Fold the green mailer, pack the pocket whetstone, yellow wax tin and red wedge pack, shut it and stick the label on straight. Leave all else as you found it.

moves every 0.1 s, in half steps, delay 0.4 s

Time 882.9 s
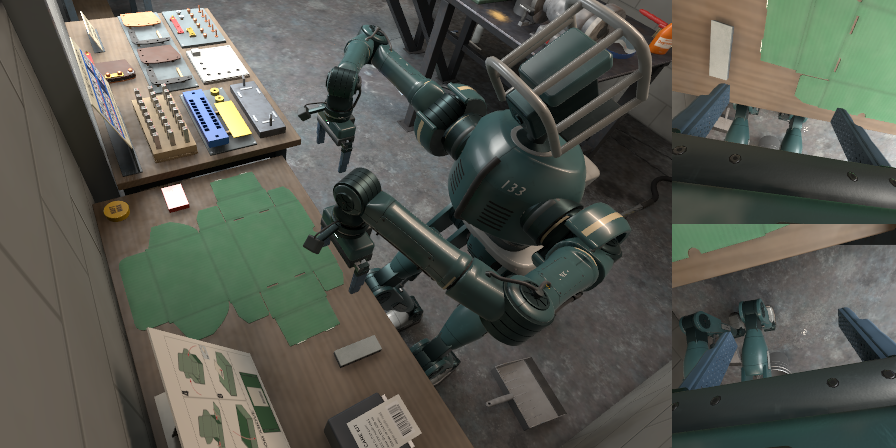C549 R518684459501600500451500587110e538641530 L520673366499600500451500587110e581632323

hold
R500494500 L500494500
R500480500e500482500 L500480500e500482500
R500464500e500464500 L500464500e500464500
R500456500e500454500 L500454500e500454500
R500458500e500456500 L500458500e500456500
R500466500e500462500 L500466500e501464498
R500484500e500480500 L500484500e501480498
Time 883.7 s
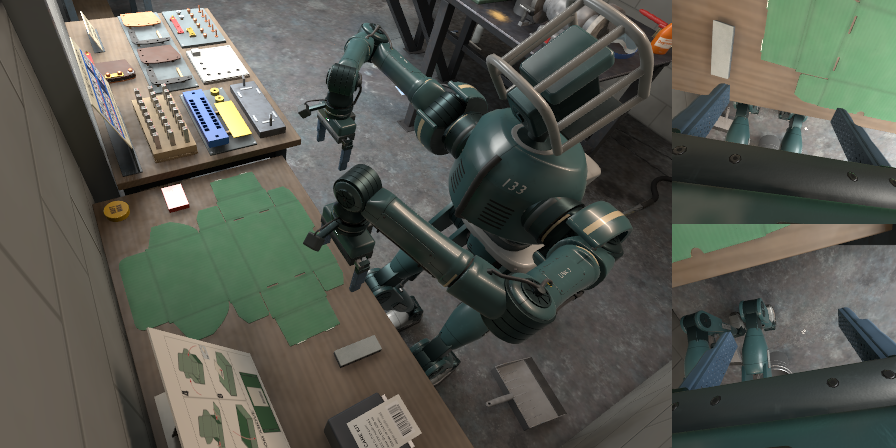C549 R518681459501600500451500587110e538640530 L520670366499600500451500587110e581630323

hold
R500500500
hold
hold
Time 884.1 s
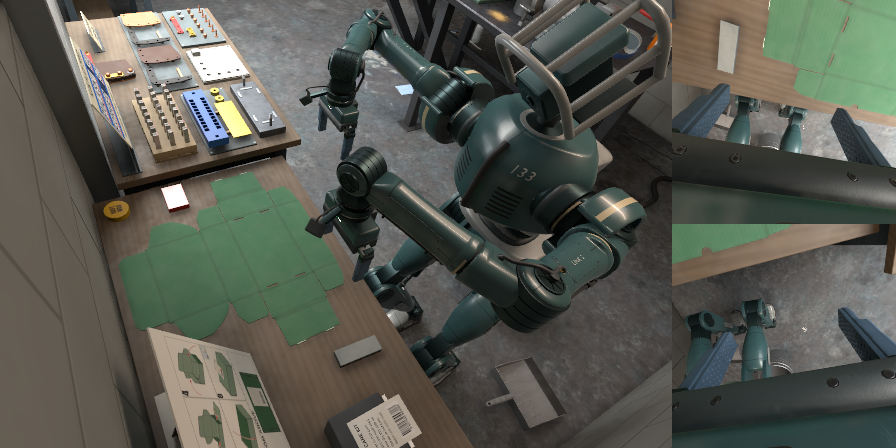C549 R518673459501600500451500587110e538631530 L520662366499600500451500587110e581621323

hold
B501498500
B502493500
B503488500
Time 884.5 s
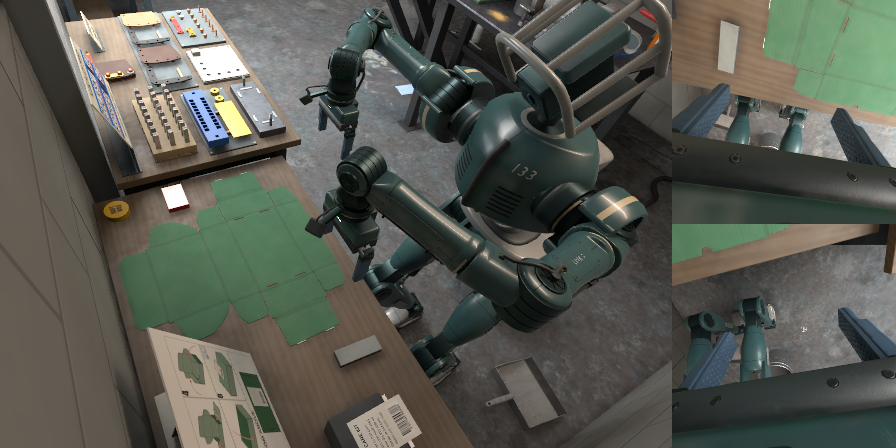C549 R518673459501600500451500587110e538630530 L520662365499600500451500587110e581621323

B505482500
B507478500
B508474499
B508470499
B509467500
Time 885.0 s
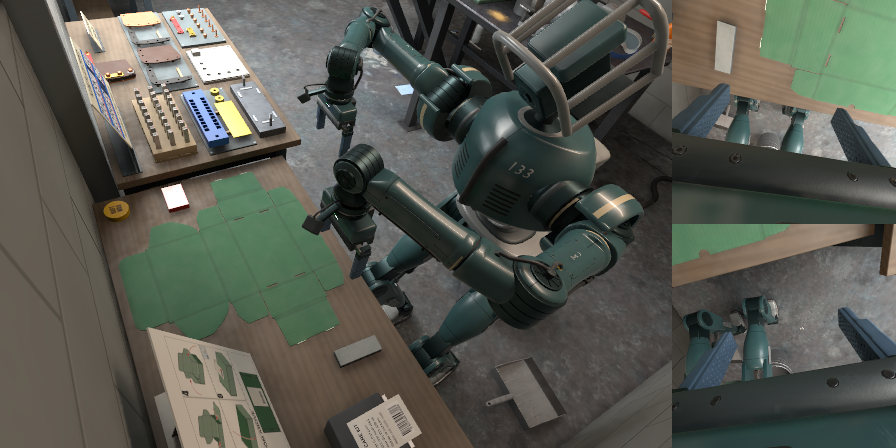C549 R516673460501600500451500587110e536630532 L518662367499600500451500587110e579620325

B510465500
B511463500
B511463499
B511463499
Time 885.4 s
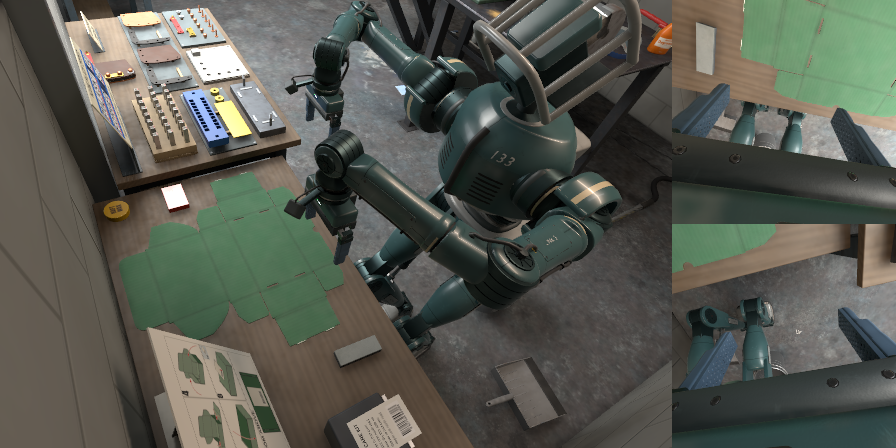C549 R509673467501600500451500587110e529630540 L511662374499600500452500587110e571620333

B510464500
B510465500
B509468500
B508470499
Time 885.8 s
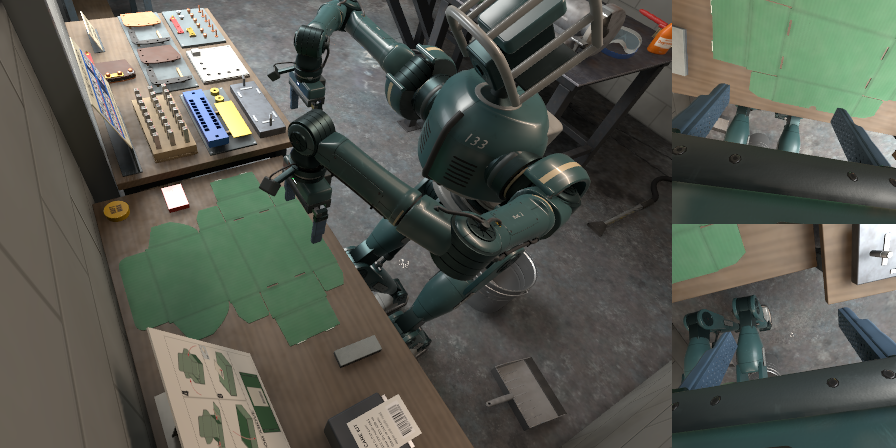C549 R497673480501600500451500587110e517630552 L498662387499600500452500587110e560620345

B507474500
B506479500
B505484500
B504489499
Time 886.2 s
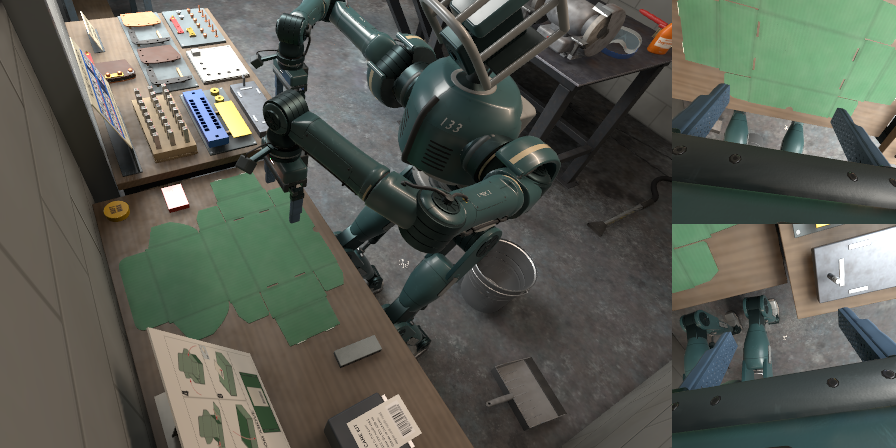C549 R487673490501600500451500587110e506630563 L489662397499600500452500588110e549620356

B502494500
hold
hold
hold
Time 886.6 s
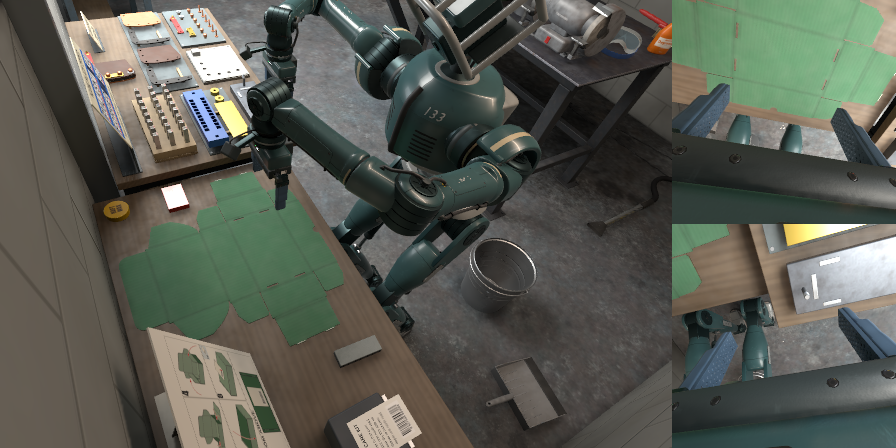C549 R479673499501600500451500587110e500630570 L480662405500600500452500588110e542620363

hold
hold
E506503
E522510
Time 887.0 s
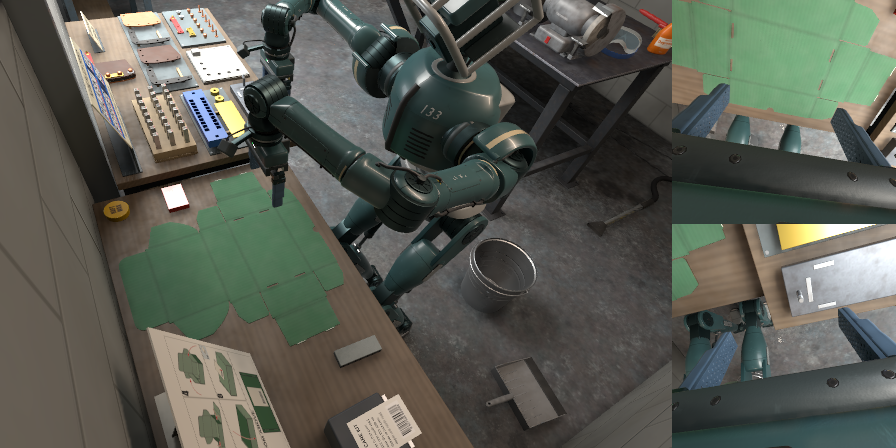C549 R478673500501600500451500587110e498630571 L479662406499600500452500588110e541620364

E536516
E536516
hold
hold
hold
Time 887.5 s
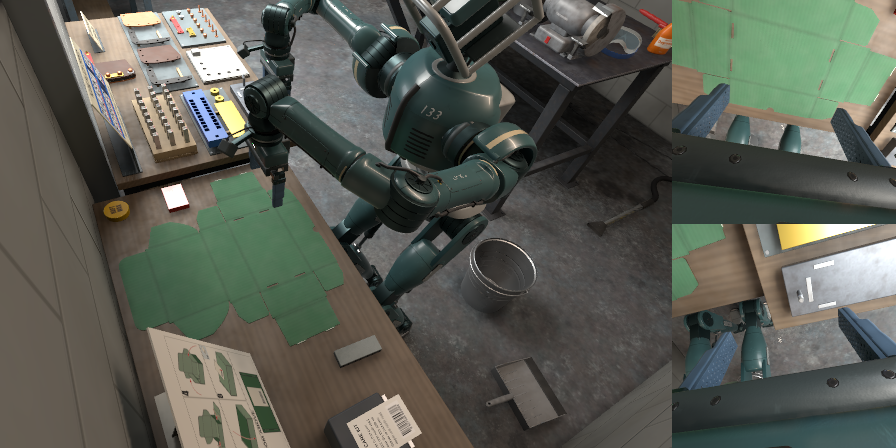C549 R478673500501600500451500587110e498630571 L479662406499600500452500588110e541620364

hold
hold
hold
hold
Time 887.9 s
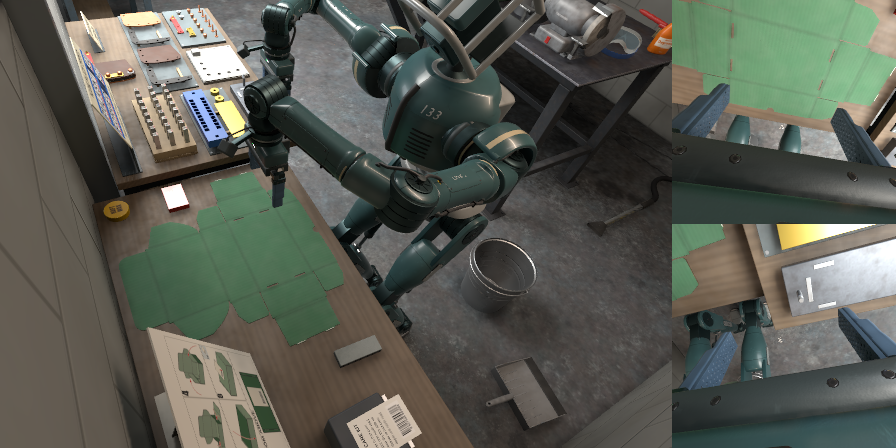C549 R478673500501600500451500587110e498630571 L479662406499600500452500588110e541620364

R498500499
R492498498502500501500
R483498493503502502500
R471496486504502505500e479484479
R460496478506502506500e469482469
R451496468506502506500e461484460
R447498455504502505500e454490451
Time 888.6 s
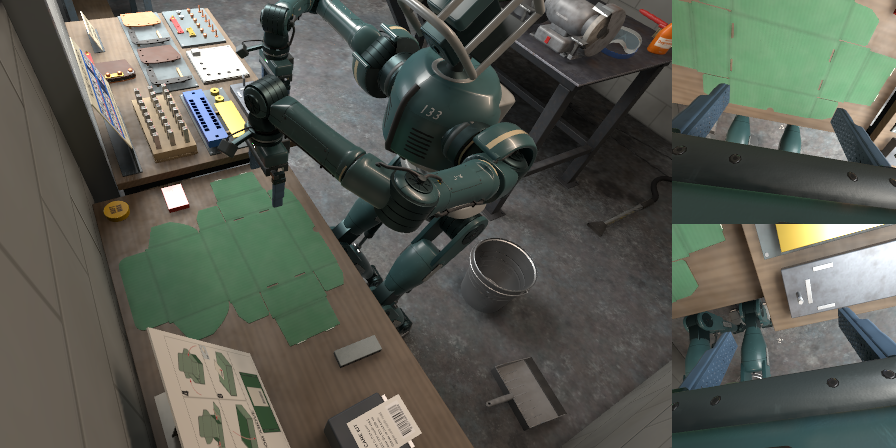C549 R476673499500600501452499588110e498630571 L479662406499600500452500588110e541620364

R450504442502500505500e451494443
R453512433e449504435
R459518425e449512431
R468524423497498498500e455524434
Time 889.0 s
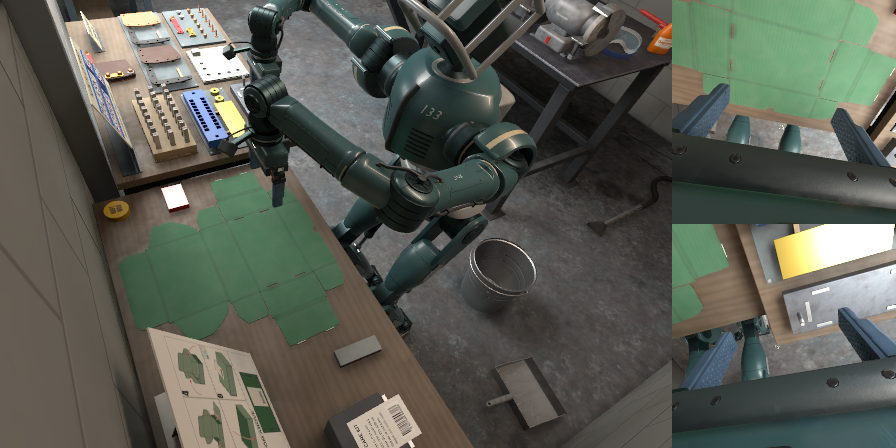C549 R467672494497600505453494588110e492626564 L479662406499600500452500588110e541620364

R478528424495498497500e462528437
R488528431493498496500e470532447
R492526441493500496500e477530455
R496520457496500495500e484524466
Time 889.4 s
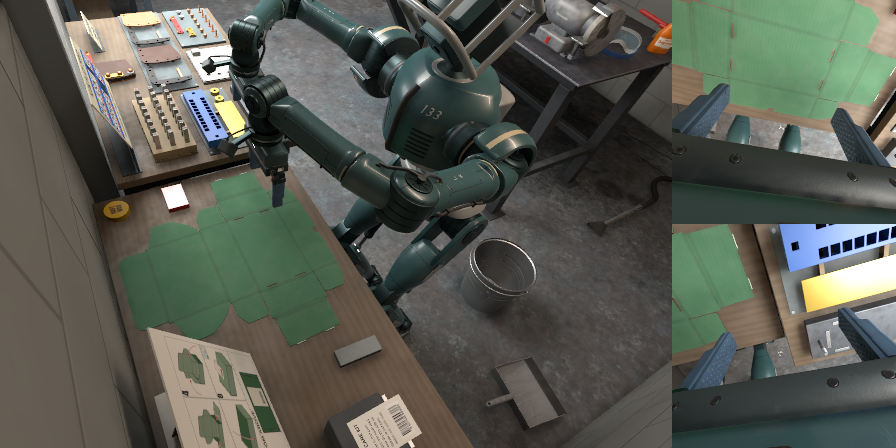C549 R458675479495600505453493588110e481626551 L479662406499600500452500588110e541620364

R498514474497500498500e492518482
R499506490498500499500
hold
hold
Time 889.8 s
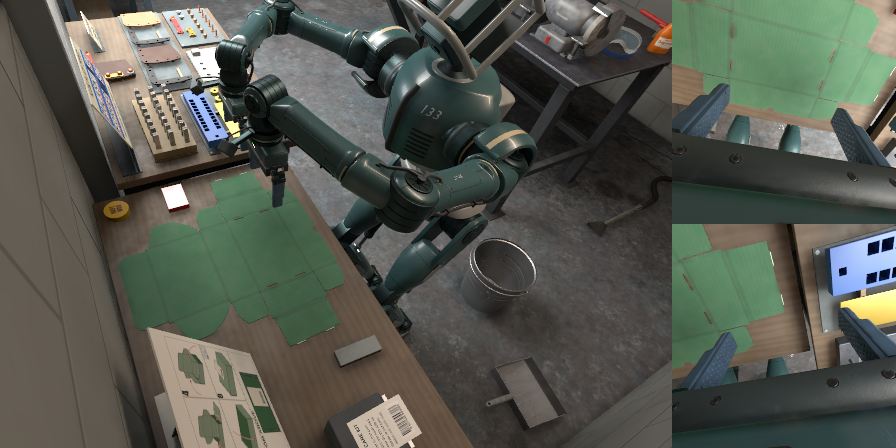C549 R455681465499600501452499588110e474633538 L479662406499600500452500588110e541620364

R500500500
R500500500500500500486 L501502498500500500486
R492506489 L501514478
R481512476500500500478 L503530449500500500472
R475516470 L503542433
